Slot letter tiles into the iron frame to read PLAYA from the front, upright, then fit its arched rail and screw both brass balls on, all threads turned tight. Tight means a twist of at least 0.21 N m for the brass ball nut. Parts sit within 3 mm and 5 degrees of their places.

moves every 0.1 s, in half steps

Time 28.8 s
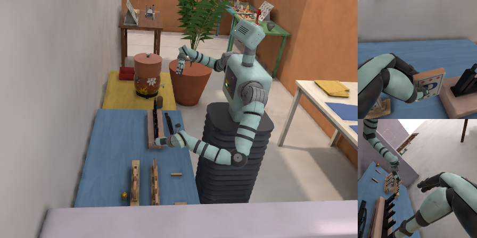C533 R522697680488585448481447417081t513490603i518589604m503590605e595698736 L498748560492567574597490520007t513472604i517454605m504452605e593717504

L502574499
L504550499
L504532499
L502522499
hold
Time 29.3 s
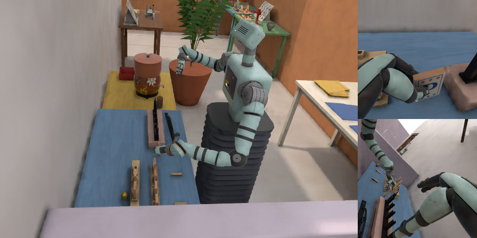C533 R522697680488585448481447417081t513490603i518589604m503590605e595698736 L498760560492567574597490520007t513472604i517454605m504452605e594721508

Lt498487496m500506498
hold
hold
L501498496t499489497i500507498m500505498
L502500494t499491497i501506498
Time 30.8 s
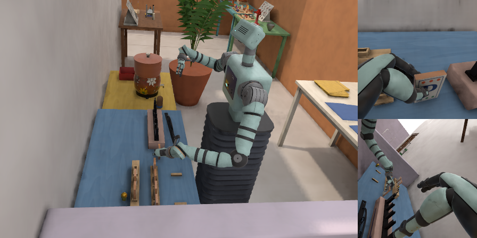C533 R522697680488585448481447417081t513490603i518589604m503590605e595698736 L498761557490567573597491521008t511473604i518454605m504452605e595720507

L502500492
L504500493
L504500495
L502500494
L502498494
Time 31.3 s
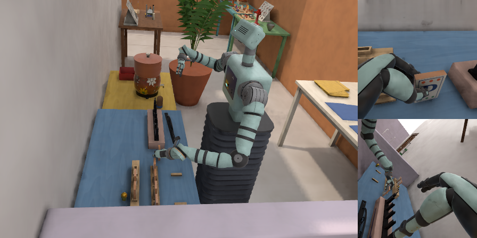C533 R522697680488585448481447417081t513490603i518589604m503590605e595698736 L498762555490567573597491521008t511473604i518454605m504452605e595720506

L504498495
L503498497
hold
hold
Lt501497499i500501499m500502499
Lt499500500i500501500m500501500
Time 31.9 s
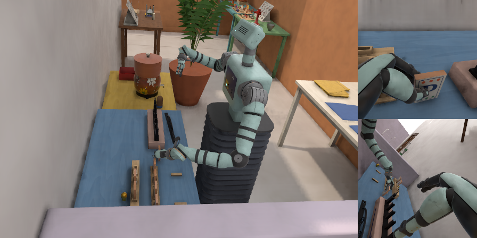C533 R522697680488585448481447417081t513490603i518589604m503590605e595698736 L499763555490567573597491521008t512473604i518454605m504452605e595720506

Lt500501500i500499500m500499500
Lt500501500i500498500m500498500
Lt500502500i500497500m500497500
Lt500503500i500497500m500496500
Lt501508500i500489500m500490500
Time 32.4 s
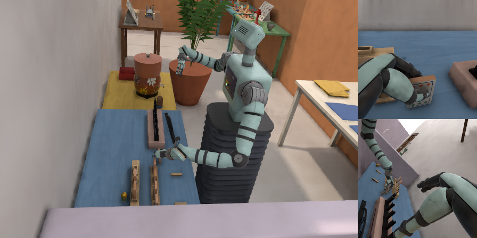C533 R522697680488585448481447417081t513490603i518589604m503590605e595698736 L499762555490567573597491521013t511476604i518450605m503449605e595720506

Lt501508500i500488500m500489500
Lt501505500
hold
hold
hold
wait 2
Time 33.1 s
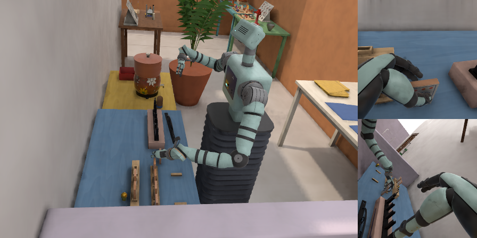C533 R522697680488585448481447417081t513490603i518589604m503590605e595698736 L499763555490567573597491521032t512483604i518439605m503438605e595720506

L501496502496502501500
L500490506487506502500
L499486510480510505500
L499484512476510506500
L499484510476508506500
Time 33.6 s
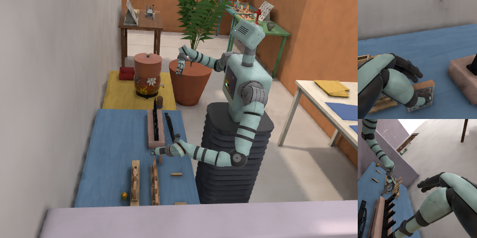C533 R522697680488585448481447417081t513490603i518589604m503590605e595698736 L498761556493577564599496516032t512483604i518439605m503438605e593719506

L499486510478508504500
L500490508484508504500
L501494502493504502500
hold
hold
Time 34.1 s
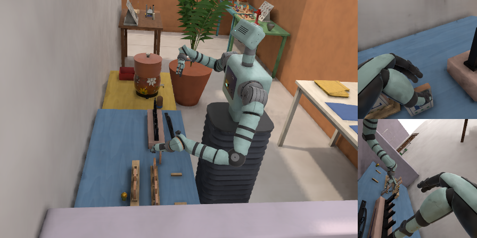C533 R522697680488585448481447417081t513490603i518589604m503590605e595698736 L498759558493584554599500512032t512483604i518439605m503438605e592719507

L507498491500502500500
L513498485
L513498483500504500500
L513500485
L509500490
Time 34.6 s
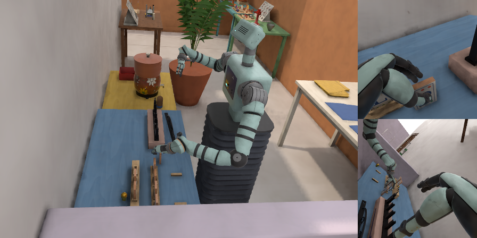C533 R522697680488585448481447417081t513490603i518589604m503590605e595698736 L500760555495584554600500509032t512483604i518439605m503438605e594718504

hold
hold
hold
Lt501495500i500505500m500506500
hold
Li500505500m500506500
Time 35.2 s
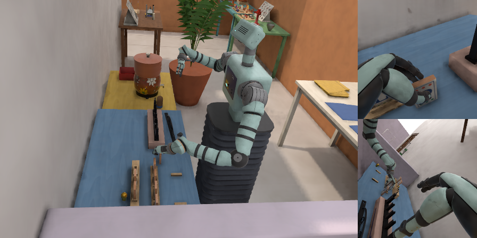C533 R522697680488585448481447417081t513490603i518589604m503590605e595698736 L500760554495584554600500509024t513479604i518443605m503443606e594717504

Lt500496500i500506500m500506500
Lt500496500i500505500m500506500
Li500506500m500506500
Lt500496500i500506500m500506500
Lt500496500i500506500m500506500
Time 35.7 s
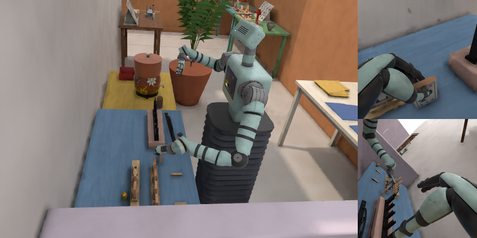C533 R522697680488585448481447417081t513490603i518589604m503590605e595698736 L500760554495584554600500509010t513474604i518451606m503451606e594717504

Lt500496500i500506499m500506499
Lt500501500i500506500m500501499
Lt500496499i499503499m500502499
Lt501490497i499504498m500503498
Lt501484495i499507496m500505498
